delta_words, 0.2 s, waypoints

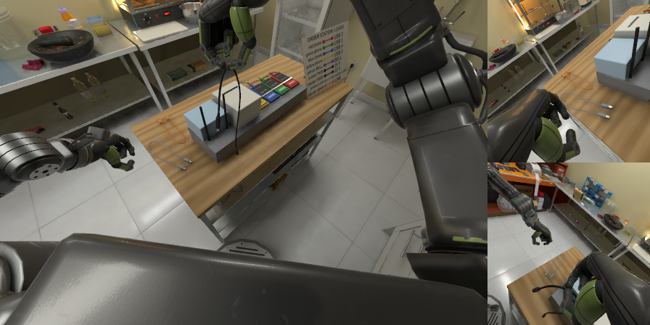R -36 164 315, -7 98 -17, -93 -1 37, 0, tips 18 35 106, 20 49 107, 6 45 64, -10 43 57, -22 42 52. L -332 408 275, 24 97 7, 31 -1 -95, 9, tips 18 -30 106, 18 -64 108, 6 -43 74, -10 -40 66, -22 -40 59. Base. Head 7 57. Camera 603, 0 84 55, 100 0 0

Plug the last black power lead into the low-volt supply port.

R right 1 open 1t500505497i501494496m500500500r500500499l500500500 L right 1 tipaway 0 close 1t500499500i499501500m500500500r500500500l500500500 B473550447
